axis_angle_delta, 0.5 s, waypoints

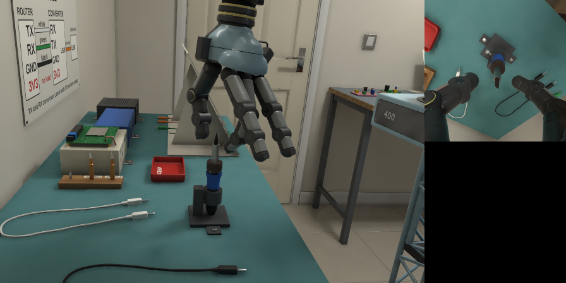R 593 65 1010, 10 1 -100, -49 87 -4, 48, tips 0 -37 176, 30 125 157, 0 35 178, -30 125 157. Camera 717 628 1186, -19 -93 -31, -98 18 6

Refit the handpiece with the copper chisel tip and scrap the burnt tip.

position: -0.2 0.2 -4.3; rotation: -0.20 0.98 0.01 5.6; gripper: 1.2; thumb: 0.0 1.9 -0.4; index: 0.0 -0.4 0.5; middle: 0.0 -2.5 -0.7; ring: 0.0 -0.4 0.5
